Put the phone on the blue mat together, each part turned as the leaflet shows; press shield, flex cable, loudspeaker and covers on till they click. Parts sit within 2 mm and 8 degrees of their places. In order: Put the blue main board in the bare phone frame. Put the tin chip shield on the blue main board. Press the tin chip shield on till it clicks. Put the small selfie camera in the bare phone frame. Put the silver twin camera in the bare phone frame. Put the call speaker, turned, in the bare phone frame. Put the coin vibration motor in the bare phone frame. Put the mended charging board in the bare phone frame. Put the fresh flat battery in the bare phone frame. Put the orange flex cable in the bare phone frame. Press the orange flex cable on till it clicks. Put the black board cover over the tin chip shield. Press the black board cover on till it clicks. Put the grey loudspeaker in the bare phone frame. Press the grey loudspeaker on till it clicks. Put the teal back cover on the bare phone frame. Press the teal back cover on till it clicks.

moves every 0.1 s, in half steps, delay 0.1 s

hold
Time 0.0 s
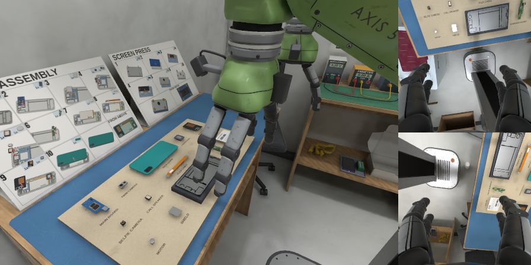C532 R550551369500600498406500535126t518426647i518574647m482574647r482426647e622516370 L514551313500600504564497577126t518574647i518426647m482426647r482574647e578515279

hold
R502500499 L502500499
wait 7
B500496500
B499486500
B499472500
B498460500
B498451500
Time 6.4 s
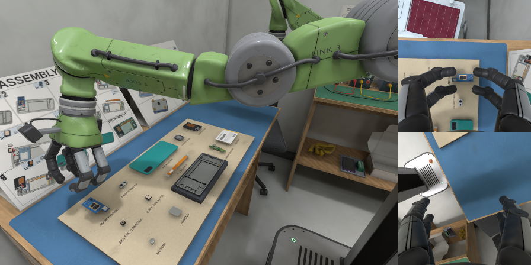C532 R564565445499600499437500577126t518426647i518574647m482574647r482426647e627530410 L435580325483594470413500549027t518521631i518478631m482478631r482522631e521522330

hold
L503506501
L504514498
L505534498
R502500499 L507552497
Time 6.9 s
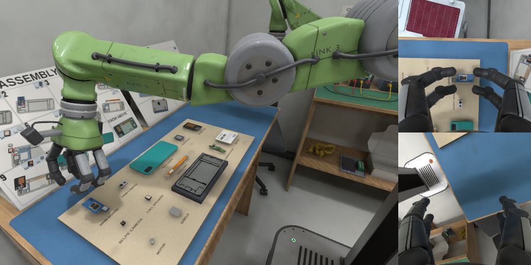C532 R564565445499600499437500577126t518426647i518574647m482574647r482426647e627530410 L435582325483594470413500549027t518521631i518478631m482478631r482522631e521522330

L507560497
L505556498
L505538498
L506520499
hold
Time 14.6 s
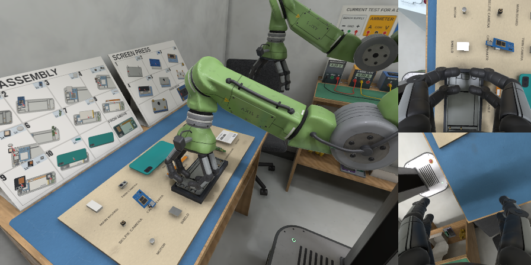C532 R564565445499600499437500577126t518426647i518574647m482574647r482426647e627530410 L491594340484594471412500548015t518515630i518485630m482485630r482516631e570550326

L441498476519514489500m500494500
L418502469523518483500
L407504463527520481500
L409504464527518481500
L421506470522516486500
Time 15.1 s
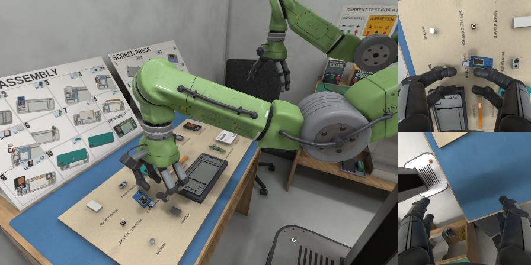C532 R564565445499600499437500577126t518426647i518574647m482574647r482426647e627531410 L472595333495600491420501560027t518521630i518479630m482479630r482521631e553545325

L446510478516512491500
L470514487509508496500
L489512494
L500508500
L503504501501500502500
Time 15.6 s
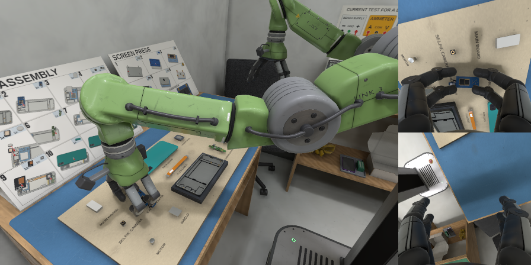C532 R564565445499600499437500577126t518426647i518574647m482574647r482426647e627531410 L461599329503600502425501566027t518521630i518479630m482479630r482521631e537537322

L503500501
hold
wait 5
L502500499
L502502499
L503506501499500498500
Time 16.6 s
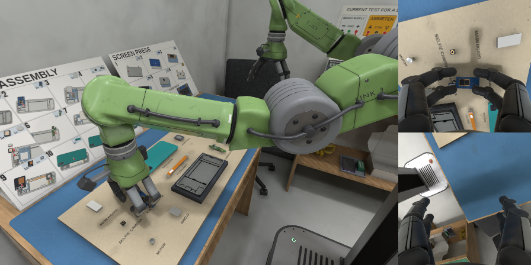C532 R564565445499600499437500577126t518426647i518574647m482574647r482426647e627530410 L461599330502600502425500566027t518521630i518479630m482479630r482521631e537538322

L503508501
L503508501502502499500
L504510500
L502508499
L502504499
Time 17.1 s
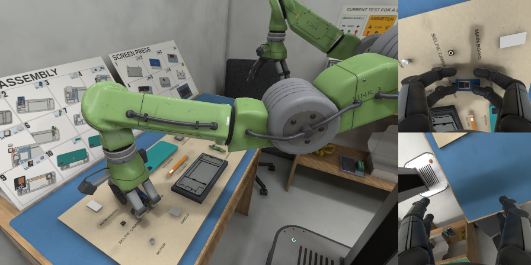C532 R564565445499600499437500577126t518426647i518574647m482574647r482426647e627530410 L462602330503600502426501567027t518521630i518479630m482479630r482521631e537538322

hold
hold
L503500501t500494500i500505500m500504500r500495500
hold
Lm500504500r500495500
Lt500501500m500501500r500499500
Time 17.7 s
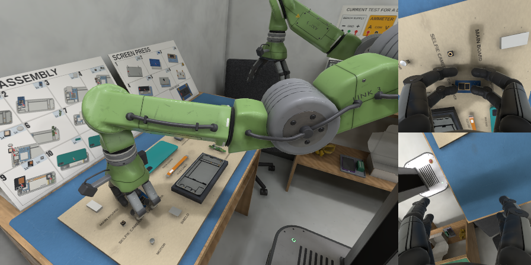C532 R564565445499600499437500577126t518426647i518574647m482574647r482426647e627530410 L461602330503600502426501567019t518517630i518482630m482481630r482518630e537538322

Lt500499499i500504498m500504498r500496498
Li500504498
Lt500497499i500504498m500505498r500495498
hold
hold
hold
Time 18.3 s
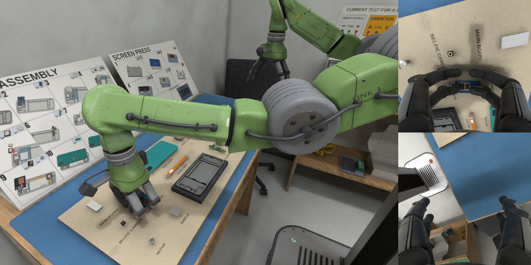C532 R564565445499600499437500577126t518426647i518574647m482574647r482426647e627530410 L461602330503600502426501567010t518514629i518488628m482482630r482517630e537538322

L503494501
L503488501
L502476499
L506466499498500501500t500502502i500497503m500503501r500499501
L520468506495496504500
L540476515491492509500i500497502r500498500
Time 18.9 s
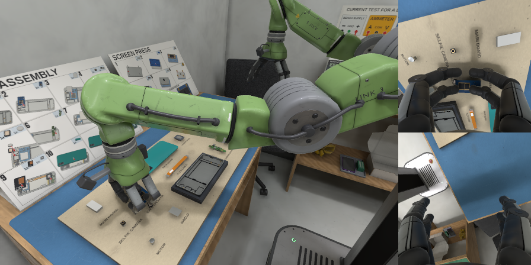C532 R564565445499600499437500577126t518426647i518574647m482574647r482426647e627530410 L462597330502600502425501566012t518514630i518487630m482483631r482517631e537538322

L568486524482486513500m500503499
L589490532474482516500r500497499
L602494537471480518500
L600496538472480517500m500500499r500499500
L577502529479484512500m500499500r500501500
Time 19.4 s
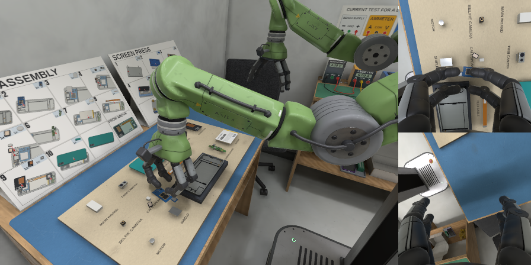C532 R564565445499600499437501577126t518426647i518574647m482574647r482426647e627530410 L482594337489598482416501555015t518516631i518485631m482486630r482515631e559547326

L550510519484488507500r500501500
L526514508
L510512502
L502506499500500500500
L502500499
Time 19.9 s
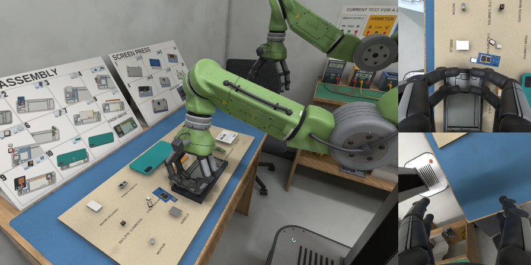C532 R564565445499600499437501577126t518426647i518574647m482574647r482426647e627530410 L492596340485595472413501549015t518516631i518485631m482485630r482515631e570550326

hold
hold
hold
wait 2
L502494499
L500490500
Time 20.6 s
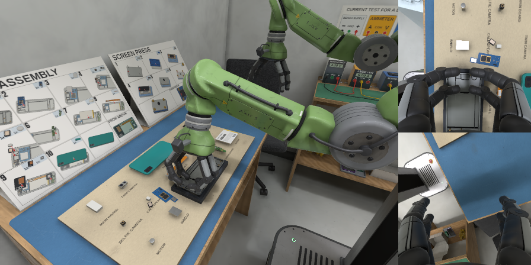C532 R564565445499600499437500577126t518426647i518574647m482574647r482426647e627530410 L492596340485595472413501549015t518516631i518485631m482485630r482515631e570550326

L495486498500502500500
L483488492498504501500t500502499i500497500m500497500r500503500
L462492484498510501500t500506499i500494500m500494500r500506500
L446496478499514503500m500494500
L439502477499516503500
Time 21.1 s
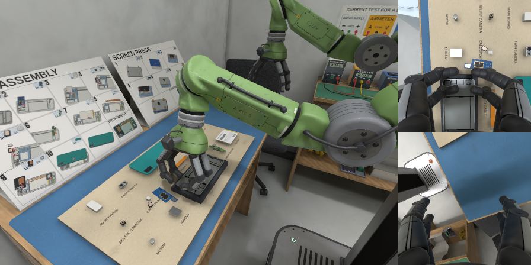C532 R564565445499600499437500577126t518426647i518574647m482574647r482426647e627531410 L485594338483594472415501553023t518519630i518481631m482481630r482519631e567549327

L442506478499516503500
L460514485499512503500
L479518492
L493516494
L499510498501502502500
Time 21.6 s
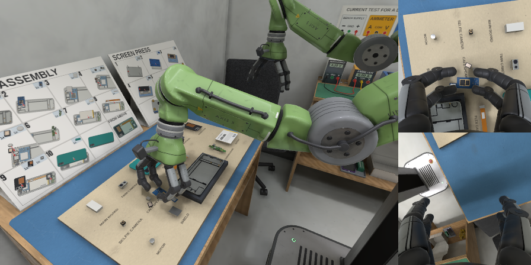C532 R564565445499600499437500577126t518426647i518574647m482574647r482426647e627531410 L474597334480594472421501561027t518522630i518479631m482478631r482521631e560548327

hold
hold
hold
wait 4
L502500499
L502504499
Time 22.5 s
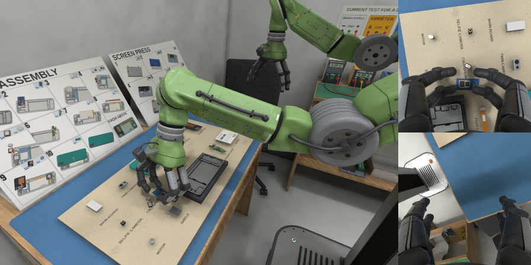C532 R564565445499600499437500577126t518426647i518574647m482574647r482426647e627530410 L474598334479594473421500562027t518522630i518479631m482478631r482521631e560549327

L502506499
L502508499
L502510499
L502510499
L502508499
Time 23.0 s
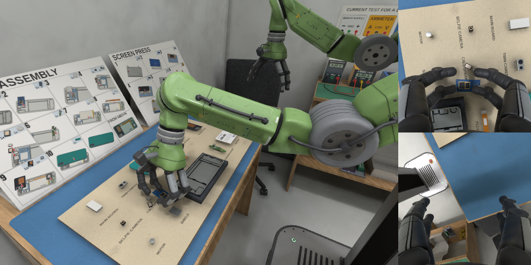C532 R564565445499600499437500577126t518426647i518574647m482574647r482426647e627530410 L474601334479594473421500562027t518522630i518479631m482478631r482521631e560549327

L502504499
L503502501
Lt500496501i500503500m500502501r500497500
Lt500494501i500505500m500504501r500495500
Lt500495500i500505500m500504501r500495500
Lt500500499i500501500m500502501r500499500
